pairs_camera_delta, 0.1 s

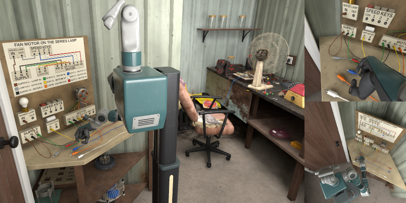R -420 244 1262, -26 97 -2, -81 -21 55, 13, tips 17 27 106, 18 66 108, 7 44 74, -10 40 66, -21 40 59. Base. Camera 1520, 0 -94 -35

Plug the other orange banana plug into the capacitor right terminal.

position x=-16 y=+20 z=-20 rotation rx=-0.1 ry=+1.4 rz=+0.5 grip=+1 thumb thumb_x=+0 thumb_y=+0 thumb_z=+0 index index_x=+0 index_y=+0 index_z=+0 middle middle_x=+0 middle_y=+0 middle_z=-1 ring ring_x=+0 ring_y=+0 ring_z=+0 little little_x=-1 little_y=+0 little_z=-1
